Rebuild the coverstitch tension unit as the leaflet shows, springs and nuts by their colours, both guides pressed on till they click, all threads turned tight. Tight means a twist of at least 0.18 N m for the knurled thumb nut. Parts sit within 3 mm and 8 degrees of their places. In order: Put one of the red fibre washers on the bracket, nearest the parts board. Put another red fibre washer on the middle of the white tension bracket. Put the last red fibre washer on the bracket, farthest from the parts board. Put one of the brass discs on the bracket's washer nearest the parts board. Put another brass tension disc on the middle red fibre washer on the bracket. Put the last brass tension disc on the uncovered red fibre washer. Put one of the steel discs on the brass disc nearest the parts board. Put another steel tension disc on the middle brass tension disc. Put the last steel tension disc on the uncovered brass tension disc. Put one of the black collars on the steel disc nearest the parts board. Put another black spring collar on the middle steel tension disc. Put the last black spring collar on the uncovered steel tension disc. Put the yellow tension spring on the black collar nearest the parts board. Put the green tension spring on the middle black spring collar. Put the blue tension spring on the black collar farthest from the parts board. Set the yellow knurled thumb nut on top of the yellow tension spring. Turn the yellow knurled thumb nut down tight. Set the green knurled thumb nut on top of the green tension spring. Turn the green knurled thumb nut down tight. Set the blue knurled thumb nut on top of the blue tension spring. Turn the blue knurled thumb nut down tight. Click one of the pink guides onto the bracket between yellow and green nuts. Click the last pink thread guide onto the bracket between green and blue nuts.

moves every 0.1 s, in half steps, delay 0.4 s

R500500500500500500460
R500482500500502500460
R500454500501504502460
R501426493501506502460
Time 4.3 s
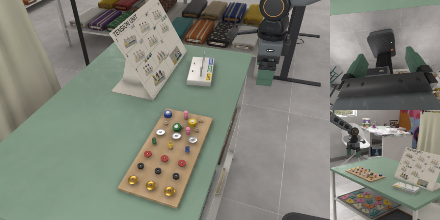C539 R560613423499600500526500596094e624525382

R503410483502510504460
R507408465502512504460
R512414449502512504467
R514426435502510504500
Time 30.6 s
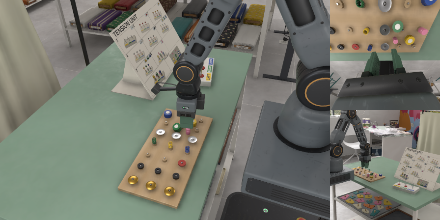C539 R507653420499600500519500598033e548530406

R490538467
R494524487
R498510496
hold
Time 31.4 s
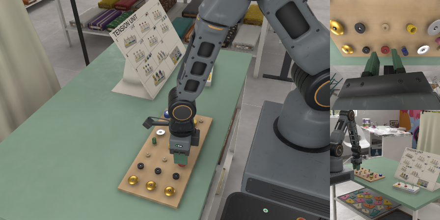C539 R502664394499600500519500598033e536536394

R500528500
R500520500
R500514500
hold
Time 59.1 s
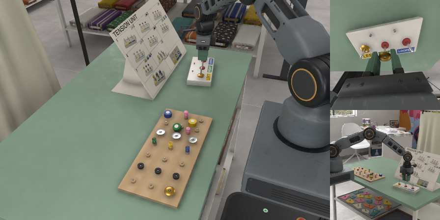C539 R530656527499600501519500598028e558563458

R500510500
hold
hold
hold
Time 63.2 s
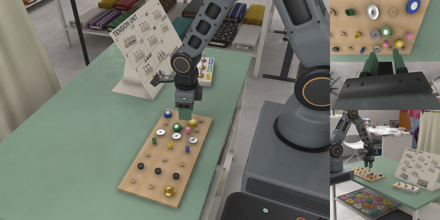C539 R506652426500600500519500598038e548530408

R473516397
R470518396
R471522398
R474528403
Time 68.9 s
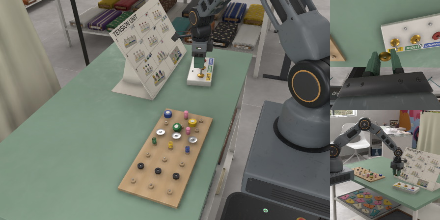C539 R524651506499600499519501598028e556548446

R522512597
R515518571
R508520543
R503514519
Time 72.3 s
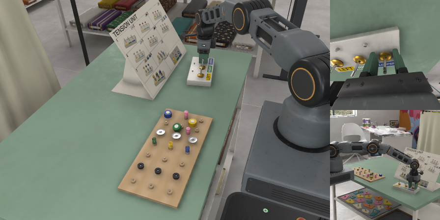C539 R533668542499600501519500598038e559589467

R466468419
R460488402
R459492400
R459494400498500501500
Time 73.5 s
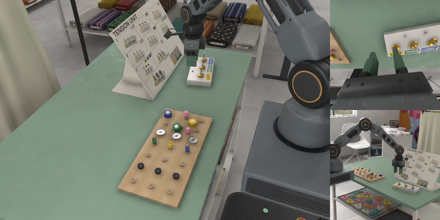C539 R516648501499600501519500598038e553547444

R460508402
R460508402
R458510403
R458512403
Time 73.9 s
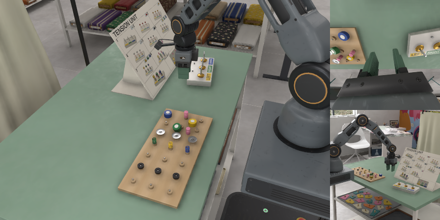C539 R507649481499600500519500598038e549541434

R459514404
R459518404
R461524405
R463532413
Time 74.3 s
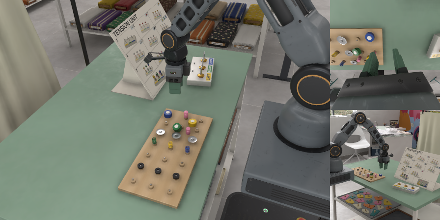C539 R500651463499600500519500598038e544539425

R467538425
R478540451
R489536474
R496522493
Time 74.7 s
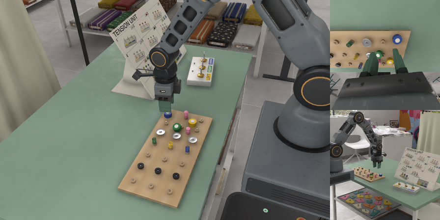C539 R490655440499600500519500598038e538539416

hold
hold
hold
hold
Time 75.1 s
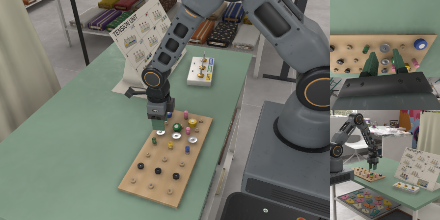C539 R485662429499600500519500598038e532543412

R501510502
R500522504
R500528504
R500528500
R500522500
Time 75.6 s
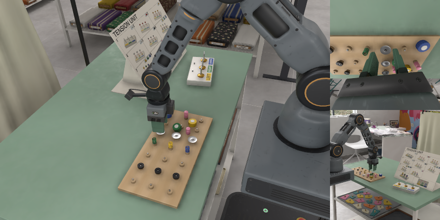C539 R485664428499600500519500598038e531544412

R500514500
R500506500
hold
hold
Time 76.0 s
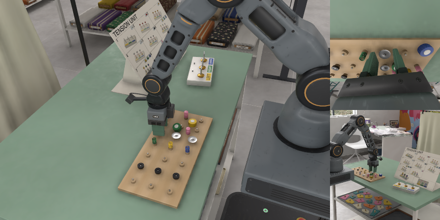C539 R485668429499600500519500598038e528547414

R500500500500500500485
hold
hold
hold
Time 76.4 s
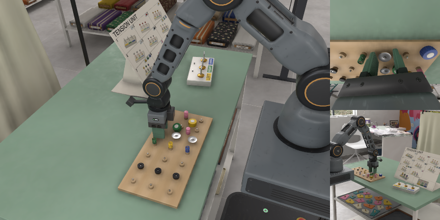C539 R485671429499600500519500598038e527548414

hold
hold
R501496502
R502476504
R504456509
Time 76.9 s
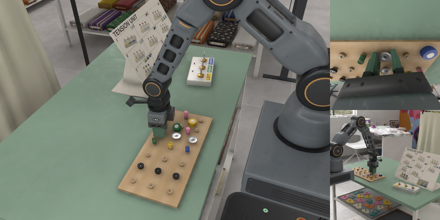C539 R485671429499600500519500598029e527548414

R517442534
R531442563499500498500
R542450584
R546462591
R549474594
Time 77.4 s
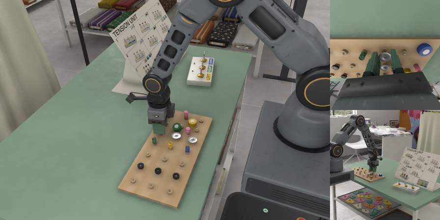C539 R485668429499600500519500598028e530545413

R551480597
R549484598
R549488598
R549492598
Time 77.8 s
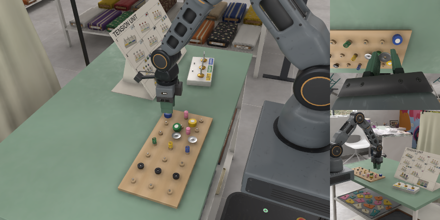C539 R493656445499600499519501598028e540539419

R550494600
R550496600
R549498598
R549502598
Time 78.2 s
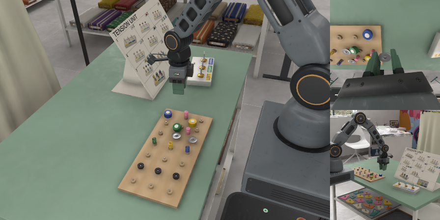C539 R502652463499600499519501598028e546539428

R549504598
R548508595
R544512588
R532520564
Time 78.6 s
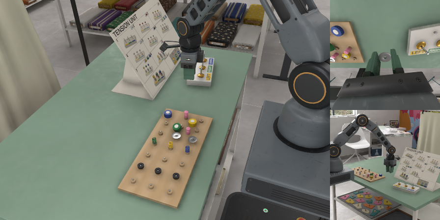C539 R514651486499600499519501598028e551542437

R520524539
R508516516
hold
hold
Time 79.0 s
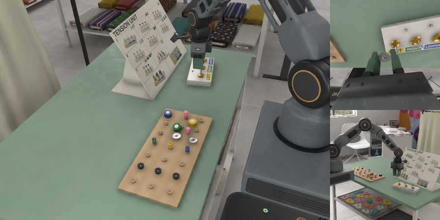C539 R524653506499600499519501598028e556550448

hold
hold
hold
R498502501
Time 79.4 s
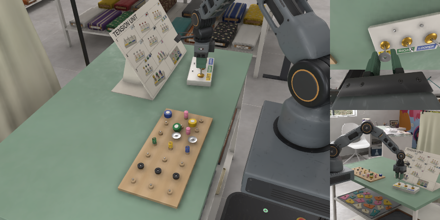C539 R527656511499600500519500598028e557553451

R498506501
R498510501
R500510500
R500510500
R500510500
hold
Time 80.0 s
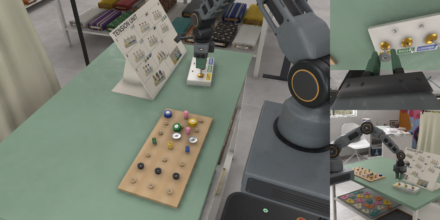C539 R527657511499600500519500598028e556554451

hold
hold
R500510500
R500524500
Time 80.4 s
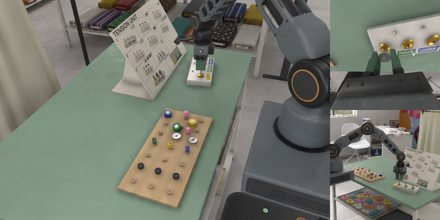C539 R526659511499600500519500598028e556555452

R500534500
R500534500
R502528499
R502520499500500500511
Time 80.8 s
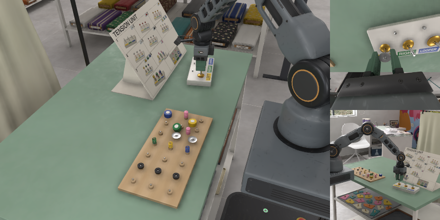C539 R526660511499600500519500598027e556556452

R500510500
hold
hold
hold
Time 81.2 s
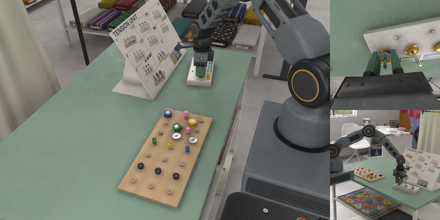C539 R527666511499600500519500598027e555559455

hold
R500494500
R500466500
R498436496502496499500
R494426479503482501500
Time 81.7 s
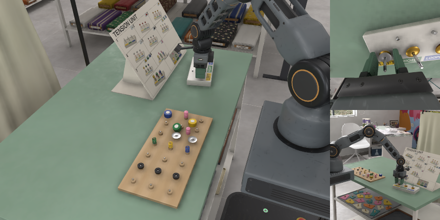C539 R527667511499600500519500598038e555560455

R486436455500468500500
R476456429498460501500
R469476412498460501500
R468492402500460500500
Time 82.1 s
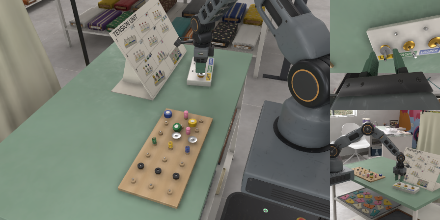C539 R526659511499600501517499599038e556556453

R468496402499460498500
R468498400499460498500
R467500403498462501500
R468502402498462501500
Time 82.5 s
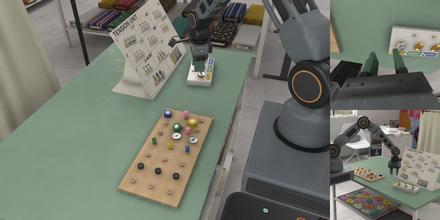C539 R521651495499600500489499599038e555545443

R468502402498460501500
R468504400500460500500
R467508403500460500500
R467510403498460501500
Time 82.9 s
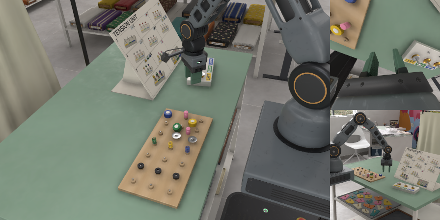C539 R515650475499600500462499592038e552538432

R467512403498462501500
R468516402498462501500
R468520406500460500500
R471530412498460501500
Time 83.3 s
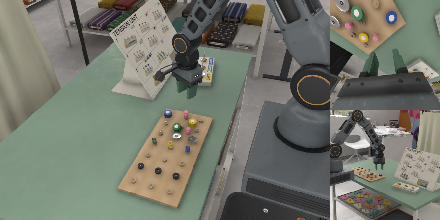C539 R508652454499600500437499577038e549535423

R473536420498462501500
R482542446498466501500
R491538473500470500500
R496524493498482501500
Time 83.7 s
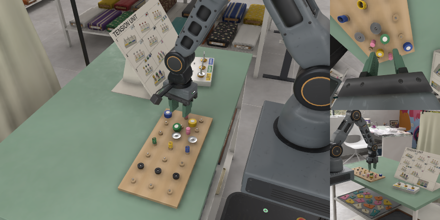C539 R501655434499600500417499556038e544534414

hold
hold
R500500500500500500500
hold
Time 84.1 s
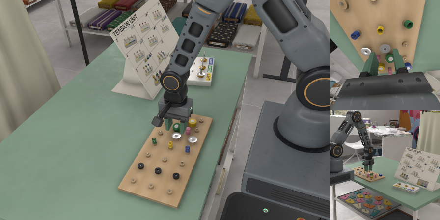C539 R498663424499600500406499535038e537538410

hold
R498504496502500499500
R496508493
R496516493
R499520498
R500524500
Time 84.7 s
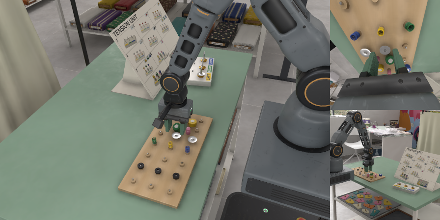C539 R498664424499600499406499534038e536539411

R498522501
R500518500
R500512500
R500508500
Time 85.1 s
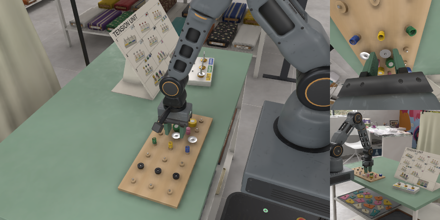C539 R498667422499600500406500534038e534541410

hold
R500500500
R502498499500500500485
hold
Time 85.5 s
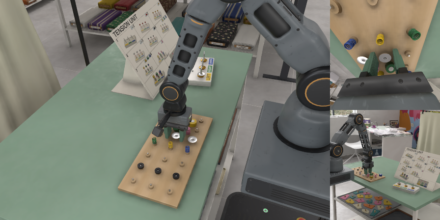C539 R498670423499600500406499534038e531543411

R500500500
hold
hold
hold
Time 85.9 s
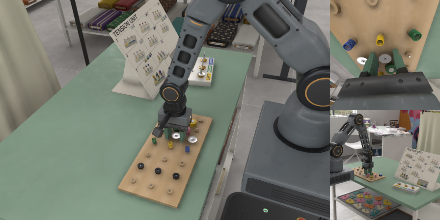C539 R498671422499600500406499534038e531544411

R501496502
R502480504500508500500
R503460510500516500500
R510446533500524500500
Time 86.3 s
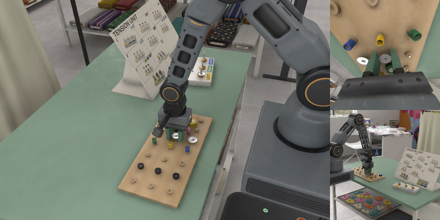C539 R498671422499600500406499534029e531544411

R518444563499530498500
R524454584499534498500
R529464593500534500500
R529474597502534499500
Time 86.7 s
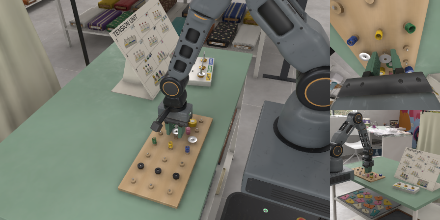C539 R498667423499600500408499540029e534541411

R530480599502534499500
R530484599502534499500
R531486601500534500500
R531490601500534500500
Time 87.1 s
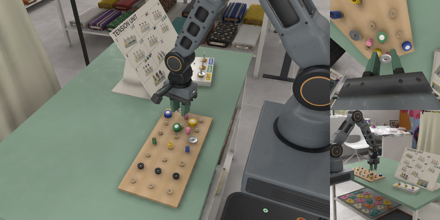C539 R503656441499600499421500562029e543536417

R531492601500534500500
R531494601502534499500
R531494601502534499500
R529496602502534499500
